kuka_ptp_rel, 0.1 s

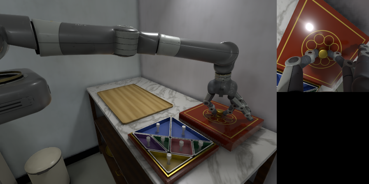R joints 7 93 -78 43 66 84 0, 772 -363 880, 19 -4 -98, 25 -96 9, 22, tips 0 -24 175, 30 111 168, 0 22 178, -30 114 166. Torso joints 866. Camera 86 -511 1241, 64 67 -38, 70 -71 -5

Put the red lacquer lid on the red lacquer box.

PTP_REL {A1 -0.23, A2 -1.14, A3 -0.13, A4 0.52, A5 -1.05, A6 1.10, A7 -0.49}
GRIP(7.4)
SET_index({index_x 0.0, index_y -2.6, index_z 2.0})
SET_ring({ring_x 0.0, ring_y -2.3, ring_z 1.7})
